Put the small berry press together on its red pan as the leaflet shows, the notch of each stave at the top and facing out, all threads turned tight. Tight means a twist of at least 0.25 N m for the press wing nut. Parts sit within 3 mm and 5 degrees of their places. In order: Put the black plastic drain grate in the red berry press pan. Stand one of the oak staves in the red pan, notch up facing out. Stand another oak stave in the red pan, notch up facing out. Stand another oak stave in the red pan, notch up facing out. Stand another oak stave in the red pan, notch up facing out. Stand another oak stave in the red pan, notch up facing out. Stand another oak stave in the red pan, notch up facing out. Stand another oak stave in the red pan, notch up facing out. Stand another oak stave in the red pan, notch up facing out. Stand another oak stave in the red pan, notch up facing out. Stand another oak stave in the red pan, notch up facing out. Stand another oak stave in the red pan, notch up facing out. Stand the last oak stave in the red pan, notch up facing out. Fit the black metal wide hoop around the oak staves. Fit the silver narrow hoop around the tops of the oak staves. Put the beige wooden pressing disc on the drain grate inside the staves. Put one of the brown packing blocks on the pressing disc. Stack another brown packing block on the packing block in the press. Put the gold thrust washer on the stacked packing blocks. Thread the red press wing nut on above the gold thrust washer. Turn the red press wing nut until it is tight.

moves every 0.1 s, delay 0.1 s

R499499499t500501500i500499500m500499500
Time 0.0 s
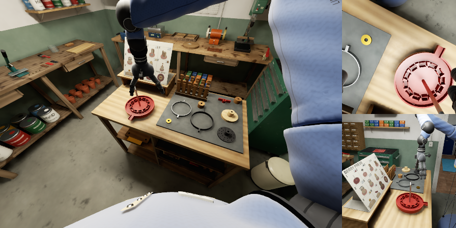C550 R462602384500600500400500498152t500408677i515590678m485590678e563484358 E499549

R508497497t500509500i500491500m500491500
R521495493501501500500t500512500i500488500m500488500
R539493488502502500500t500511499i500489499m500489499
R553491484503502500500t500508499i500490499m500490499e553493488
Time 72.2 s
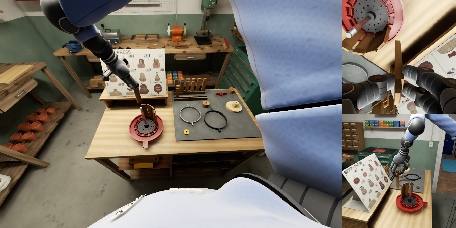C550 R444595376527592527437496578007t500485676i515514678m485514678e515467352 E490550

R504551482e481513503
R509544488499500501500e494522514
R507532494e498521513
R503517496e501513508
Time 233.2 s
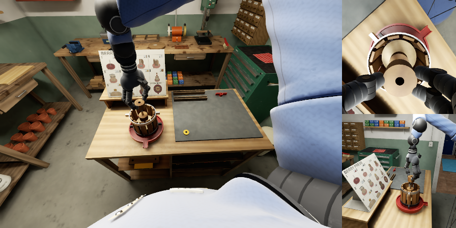C550 R456598356500600500436500423041t500468676i515532678m485530678e558476364 E490550

R499504500499500499500
R499504499
R499505499
R499505498
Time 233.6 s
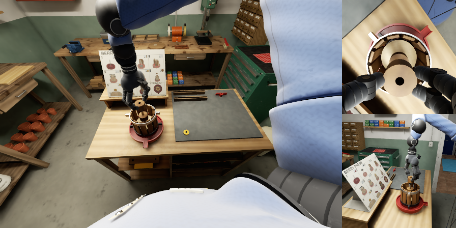C550 R456600356501600499436500423041t500468676i515532678m485530678e557477364 E490550

R499504498
R499503498
hold
hold
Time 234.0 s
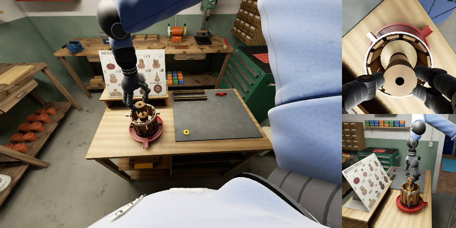C550 R456602356501600499436500423041t500468676i515532678m485530678e557479365 E490550

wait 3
R500498499
R500498500
hold
hold
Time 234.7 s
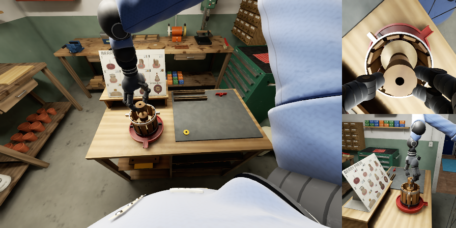C550 R456602356501600499436500423041t500468676i515532678m485530678e557479365 E490550

R499500498
R499506498
R499514499
R499520499
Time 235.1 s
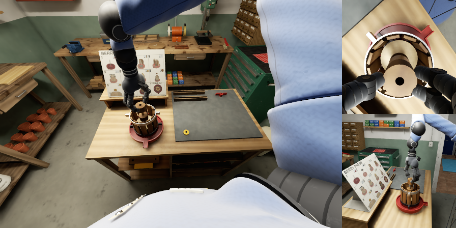C550 R456604356501600499436500423041t500468676i515532678m485530678e557480366 E490550

R499522499501500500500
R499521498
R499517499
R499510499
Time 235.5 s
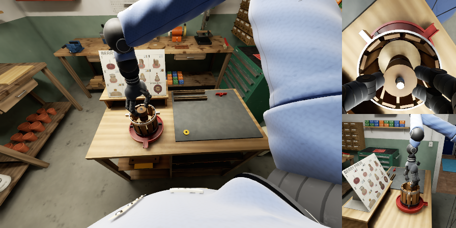C550 R456614356501600500436500423041t500468676i515532678m485530678e555486369 E490550

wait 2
Rt500509498i500492499
Rt500504499i500497499m500497499
Rt500499500i500501500m500501500
Rt500498500i500502500m500502500
Rt500497500i500503500m500503500
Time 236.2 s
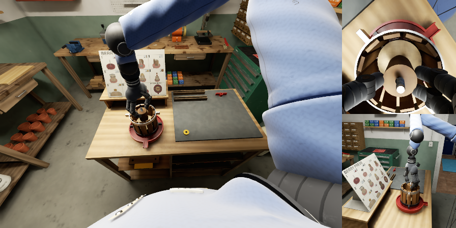C550 R456616356501600500436500423043t500467676i515533678m485531678e554488370 E490550

Rt500497500i500503500m500504500
Rm500503500
Rt500498500m500503500
Ri500501500m500502500
R499496498t500498500m500502500
R499492498
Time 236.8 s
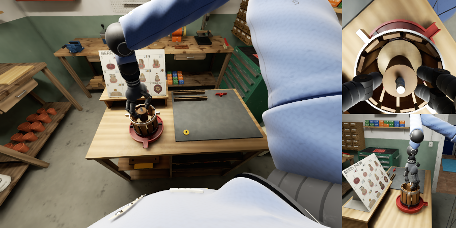C550 R456616356501600500436500423051t500463676i515537678m485536678e554488370 E490550

R499484499
R499477499e505487494
R499474498e505484492
R499474498
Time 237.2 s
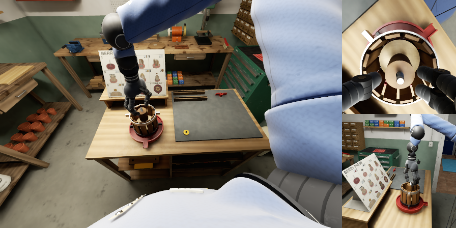C550 R456609356501600500436500423053t500461676i515537678m485537678e555484368 E490550

R499483499t500500501
R499493499
hold
R499499499
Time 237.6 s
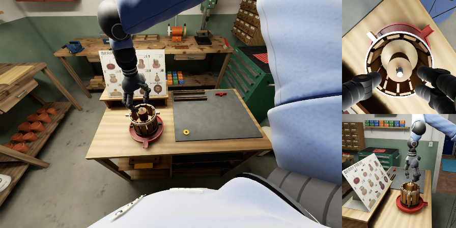C550 R456603356501600500436500423053t500461677i515537678m485537678e557480366 E490550

hold
Rt500495502i500506502m500506502
Rt500480505i500521505m500521505
Rt500462503i500537503m500539503
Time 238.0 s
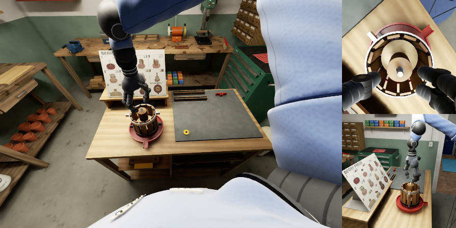C550 R456603356501600500436500423059t500458678i515540679m485540679e557480366 E490550

Rt500458499i500539499m500542499
Rt500468496i500533496m500528497
Rt500483496i500520496m500518496
Rt500492497
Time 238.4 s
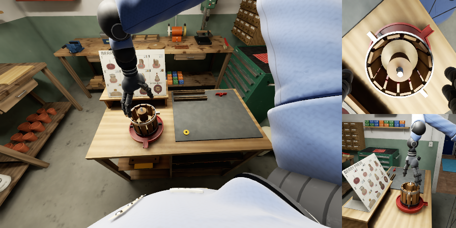C550 R456603356501600500436500423152t500411678i515588679m485586680e557480366 E490550

Ri500503499
Rt500501499i500498499m500499499
R505492498t500510500i500489500m500489500
R513485497t500512500i500489500m500488500
